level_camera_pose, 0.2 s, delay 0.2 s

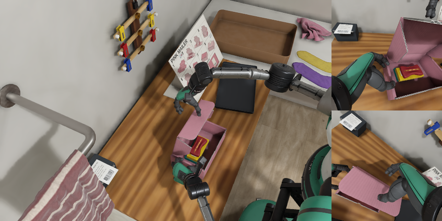R 62 937 725, 26 95 -18, -83 31 46, 71, tips 15 4 125, 24 90 125, 6 89 125, -10 41 66, -22 39 60. L 54 1106 575, 34 71 62, 91 -8 -41, 54, tips 18 -12 124, 25 -80 125, 6 -81 126, -10 -40 66, -21 -39 59. Base. Camera 1195, -3 79 62, 100 4 0
R516734431526595482417531546071t500500500i500500500m500500500r500500500l500500500 L514777394534571562591492459054t500500500i500500500m500500500r500500500l500500500 B500500500

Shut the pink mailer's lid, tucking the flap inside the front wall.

R518741428527595484417532546071r500500499 L514779394535571560590491458052t493497500i497498500m501501499l500499499
